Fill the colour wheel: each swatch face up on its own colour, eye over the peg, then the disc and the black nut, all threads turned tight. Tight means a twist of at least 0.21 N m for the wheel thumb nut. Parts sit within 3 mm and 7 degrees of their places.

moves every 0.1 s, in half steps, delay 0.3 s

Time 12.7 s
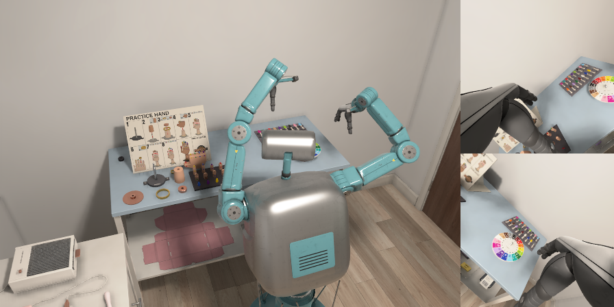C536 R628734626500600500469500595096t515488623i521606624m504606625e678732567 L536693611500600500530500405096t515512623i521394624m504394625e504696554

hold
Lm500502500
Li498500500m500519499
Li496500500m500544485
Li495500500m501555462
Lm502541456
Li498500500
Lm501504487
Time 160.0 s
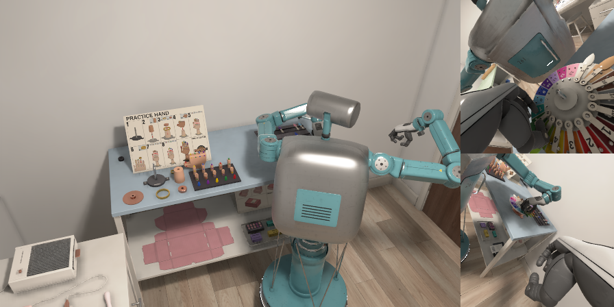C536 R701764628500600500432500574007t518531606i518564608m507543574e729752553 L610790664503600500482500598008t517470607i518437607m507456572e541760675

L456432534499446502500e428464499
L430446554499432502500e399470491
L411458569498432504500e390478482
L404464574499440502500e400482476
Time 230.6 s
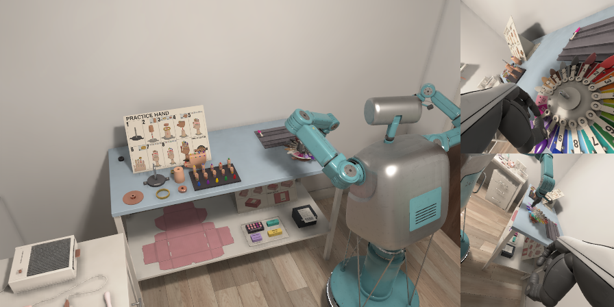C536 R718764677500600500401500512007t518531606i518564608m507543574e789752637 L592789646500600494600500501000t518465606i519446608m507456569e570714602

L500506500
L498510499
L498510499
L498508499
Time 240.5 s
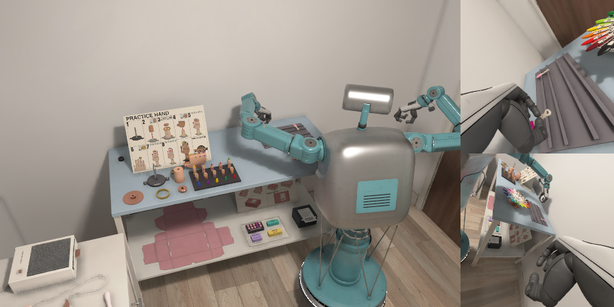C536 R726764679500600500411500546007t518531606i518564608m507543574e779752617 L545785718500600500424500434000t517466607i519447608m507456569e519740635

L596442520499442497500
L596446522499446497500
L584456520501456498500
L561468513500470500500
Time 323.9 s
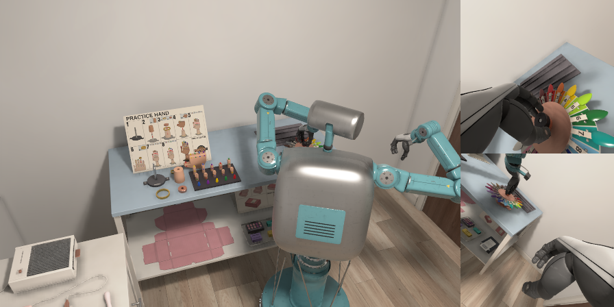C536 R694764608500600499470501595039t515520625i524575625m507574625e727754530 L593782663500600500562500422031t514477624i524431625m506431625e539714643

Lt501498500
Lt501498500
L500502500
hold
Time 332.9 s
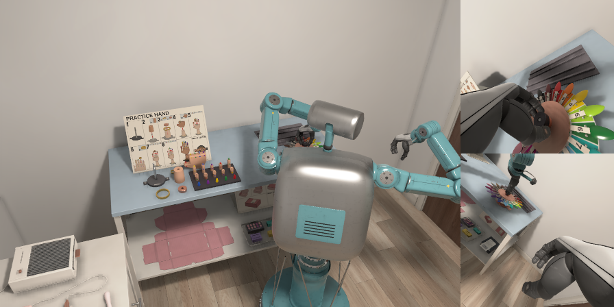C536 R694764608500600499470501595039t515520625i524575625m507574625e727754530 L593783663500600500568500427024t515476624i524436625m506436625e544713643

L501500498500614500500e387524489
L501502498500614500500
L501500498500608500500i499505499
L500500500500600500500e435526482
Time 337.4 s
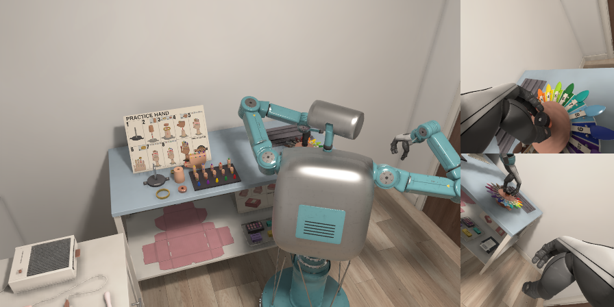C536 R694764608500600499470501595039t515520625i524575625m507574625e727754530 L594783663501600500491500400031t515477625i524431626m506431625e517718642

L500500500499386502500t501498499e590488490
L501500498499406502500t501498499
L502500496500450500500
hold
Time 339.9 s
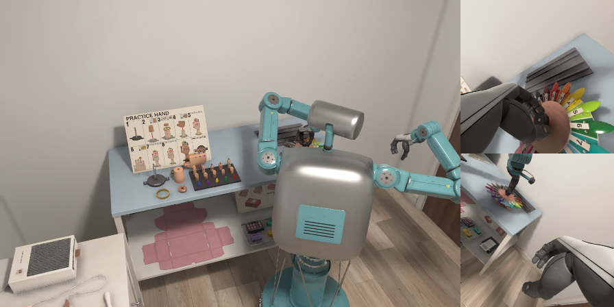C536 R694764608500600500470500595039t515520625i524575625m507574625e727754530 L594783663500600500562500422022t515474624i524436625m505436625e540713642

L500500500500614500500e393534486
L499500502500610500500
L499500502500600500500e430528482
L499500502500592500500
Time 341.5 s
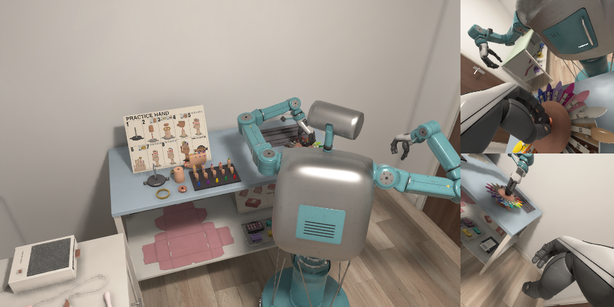C536 R694764608500600500470501595039t515520625i524575625m507574625e727754531 L594783663500600501430499571022t518473624i524436626m505436625e518744649

hold
L500500500500504500500
L500500500500522500500t492473490
L500500500499542502500e543492504
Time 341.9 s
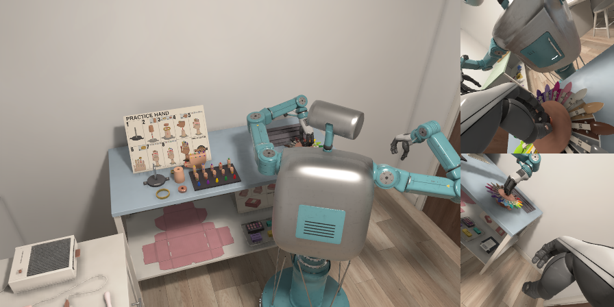C536 R694764608500600499470501595039t515520625i524575625m507574625e727754530 L594783663500600500456500590021t520473624i523436626m505437625e527743651

L500500500499554502500
L500500500499556502500
L500500500500538500500t490473490
L502500501500516500500
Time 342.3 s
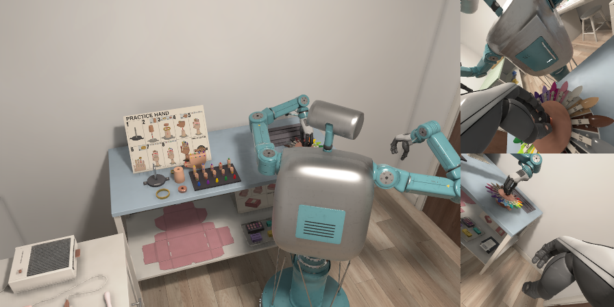C536 R694764608500600499470501595039t515520625i524575625m507574625e727754530 L594783663500600500470500595022t520473624i523436626m506437625e531743651

hold
hold
Lt495486496i500509498m500507498
Lt499499500i500501500m500501500
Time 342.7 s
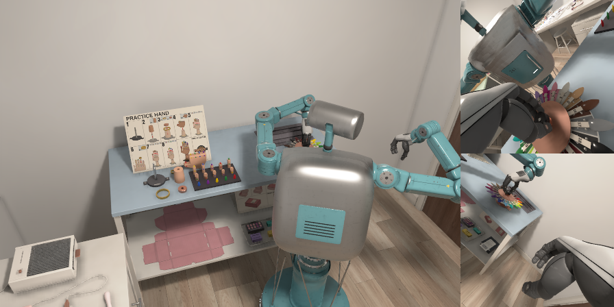C536 R694764608500600499470501595039t515520625i524575625m507574625e727754530 L593783663500600500496500600020t521472624i523437625m506437625e537743651

Lt500501500i500499500m500499500
Lt499501500i499499500m500498500
Lt498502500i499498500m500498500
Lt499502500i499498500m500498500
Lt497506500i500493500m500494500
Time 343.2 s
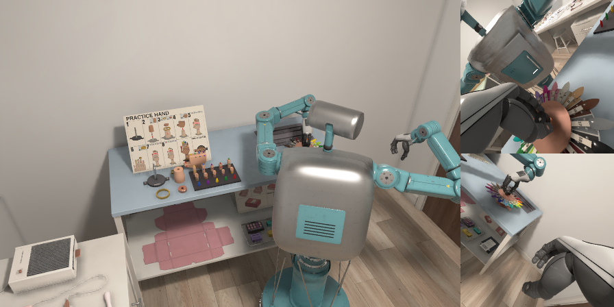C536 R694764608500600499470501595039t515520625i524575625m507574625e727754530 L594783663500600500497500600024t522474624i523435626m506435625e538743651

Lt496505500i501493499
Lt495503500i501496499
Lt496500500
R502500501 L500494500
R504500500 L498482499500498500500
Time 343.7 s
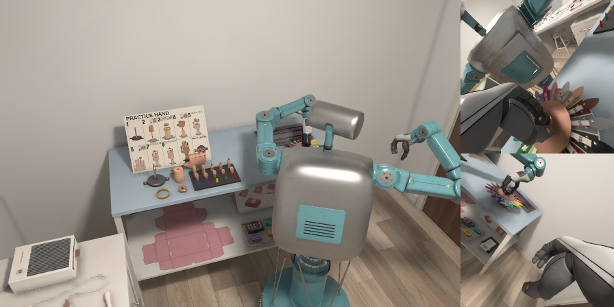C536 R694764608500600499470501595039t515520625i524575625m507574625e727754530 L594783663500600500497500600034t519479624i523428626m506429625e538743651

R509500500 L497470501500490500500
R512500499 L497462501500476500500
R512500499 L498464504500458500500e466476496
L500476504501440498500
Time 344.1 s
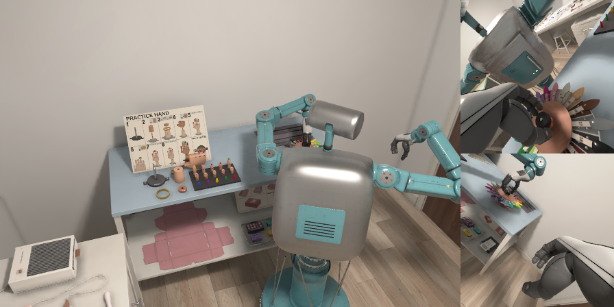C536 R695764608500600499470501595039t515520625i524575625m507574625e727754530 L594781663500600500496500600036t515479624i523428625m506428625e538742651

L498488508500430500500
L499492511500426500500
L501492512500426500500
L499492511501428498500e434490484
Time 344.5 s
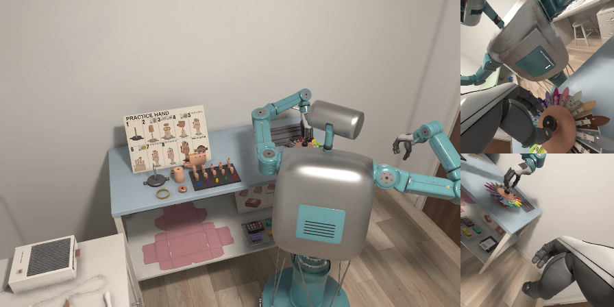C536 R697764608500600499470500595039t515520625i524575625m507574625e727755530 L593774663500600501467499595036t515479624i523428625m506428625e531738651

L498492513499428497500e438484482
L496494516499426497500e443484480
L498494517500426500500
L498492517500428500500
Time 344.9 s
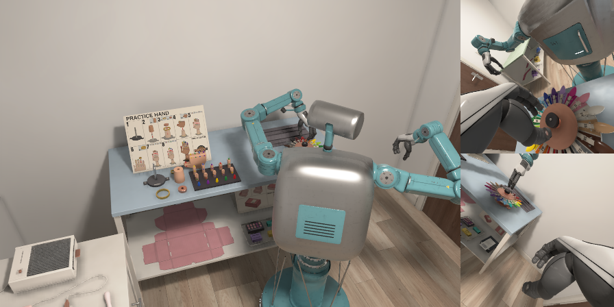C536 R697764608500600499470501595039t515520625i524575625m507574625e727755530 L593773665499600501423499564036t515479624i523428625m506428625e518737648

L499492520501428498500
L499492520501426498500e472468479
L498492521501426498500e480464481
L498492521500428500500e490460484
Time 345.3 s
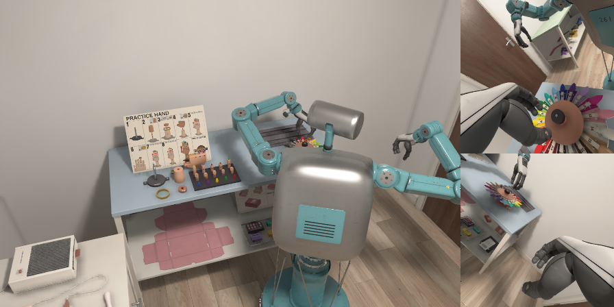C536 R697764608500600499470501595039t515520625i524575625m507574625e727755530 L593771669499600501401499515036t515479624i523428625m506428625e507733644

L498492526498426499500e504462488
L500488527501426498500e510458489
L500492527501426498500
L499492529500426500500
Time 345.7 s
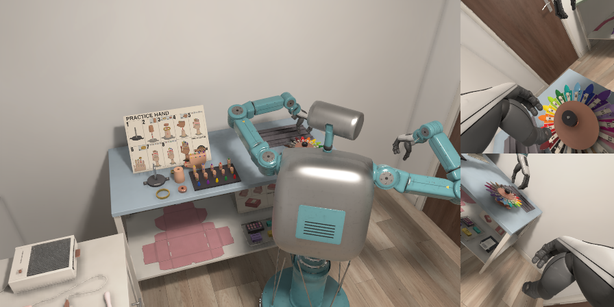C536 R697764608500600499470501595039t515520625i524575625m507574625e727756530 L592770674499600501407499462036t515479624i523428625m506428625e503726640

L498492530500426500500
R500500500502500501500 L497490532501426498500e550466503
L499492533501426498500e555464501
L498492535500426500500
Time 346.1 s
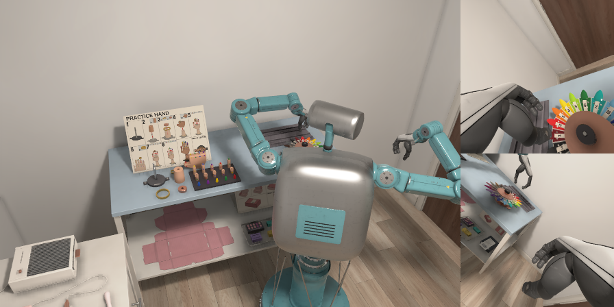C536 R697764608500600499470501595039t515520625i524575625m507574625e727755530 L592768680499600500440500420036t515479624i523428625m506428625e507719639

L497492537500428500500
L499490538502428501500
L499492533502436501500
L499496524500452500500
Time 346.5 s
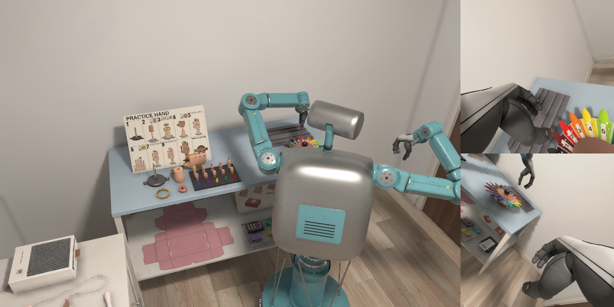C536 R697764608500600500470500595039t515520625i524575625m507574625e727756530 L592766687500600500491500400036t515479624i523428625m506428625e519712640

L499498515500472500500
L499500506502488501500
hold
L500500500500500500500
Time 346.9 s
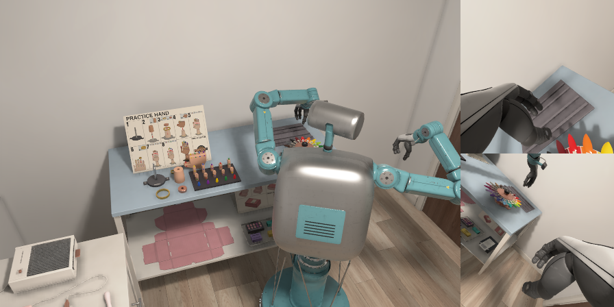C536 R697764608500600500470500595039t515520625i524575625m507574625e727756530 L591764694500600500535500406036t515479624i523428625m506428625e532711641

hold
hold
hold
hold
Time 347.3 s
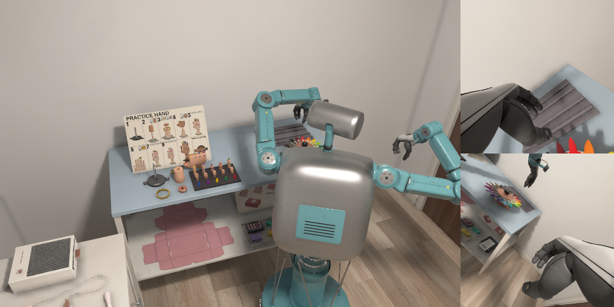C536 R697764608500600500470500595039t515520625i524575625m507574625e727756530 L591764695500600501541501409036t515479624i523428625m506428625e534711642

hold
hold
hold
hold
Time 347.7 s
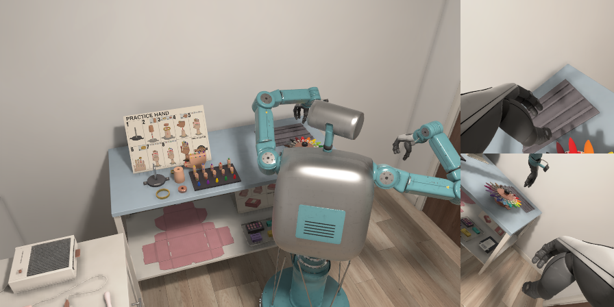C536 R697764608500600500470500595039t515520625i524575625m507574625e727756530 L591764695500600500541500409036t515479624i523428625m506428625e534711642

hold
hold
hold
hold
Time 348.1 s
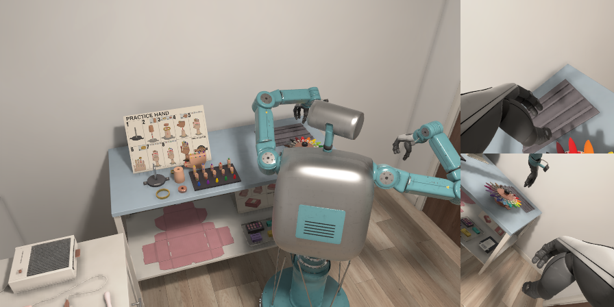C536 R697764608500600500470500595039t515520625i524575625m507574625e727756530 L591764695500600500541500409036t515479624i523428625m506428625e534711642

done
